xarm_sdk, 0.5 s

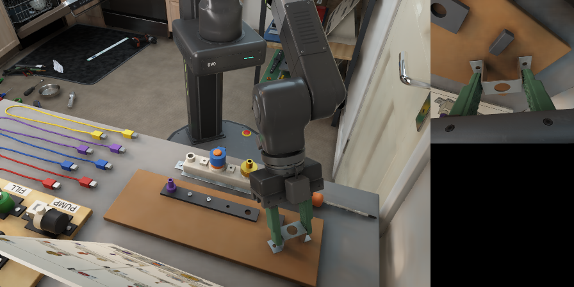R 807 -142 41, 44 1 -90, -3 100 0, 48. Camera 1055 -367 527, -70 24 -67, 33 94 0
arm.set_servo_cartesian([806.9, -142.2, 40.7, -180.0, 26.2, -178.4])
arm.set_gripper_position(372)

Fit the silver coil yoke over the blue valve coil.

arm.set_servo_cartesian([804.2, -143.2, 59.6, -180.0, 26.2, -178.9])
arm.set_gripper_position(295)
